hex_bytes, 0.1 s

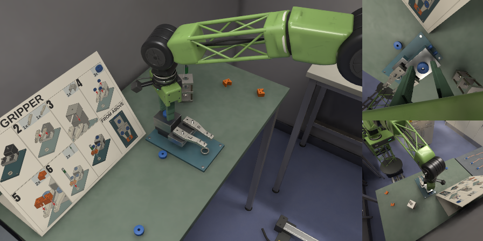R -52 748 727, 0 100 0, -46 0 89, 36. Base. Camera 844, -1 73 68, 100 1 0

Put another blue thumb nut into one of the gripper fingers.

88C7687AC8037FE663A63800800800
